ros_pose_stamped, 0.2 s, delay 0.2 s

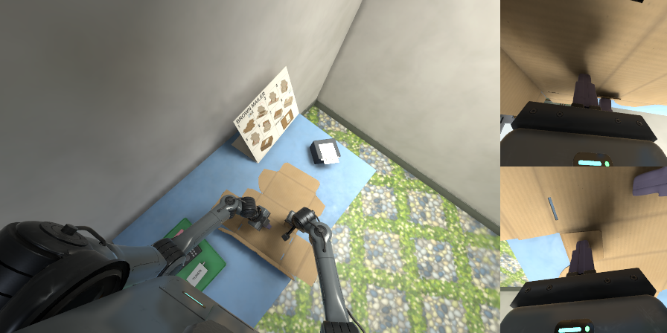R 377 -113 827, 0 -1 -100, 7 100 0, 0. L 309 -14 820, -3 -54 -84, 100 -8 2, 0. Base. Camera 209 27 1775, 32 18 -93, 49 -87 0
right_pose: {position: {x: 0.3775, y: -0.1135, z: 0.8269}, orientation: {x: 0.036, y: 0.999, z: -0.003, w: 0.002}}
right_gripper: {position: 0.0000}
left_pose: {position: {x: 0.3088, y: -0.0143, z: 0.8202}, orientation: {x: 0.706, y: 0.650, z: -0.201, w: 0.198}}
left_gripper: {position: 0.0000}
base: {forward: 0.0000, left: 0.0000, turn_left: 0.000}

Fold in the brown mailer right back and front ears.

right_pose: {position: {x: 0.3741, y: -0.1130, z: 0.8198}, orientation: {x: 0.036, y: 0.999, z: -0.002, w: 0.002}}
right_gripper: {position: 0.0015}
left_pose: {position: {x: 0.3015, y: -0.0096, z: 0.8073}, orientation: {x: 0.706, y: 0.654, z: -0.199, w: 0.186}}
left_gripper: {position: 0.0002}
base: {forward: 0.0000, left: -0.0001, turn_left: 0.000}
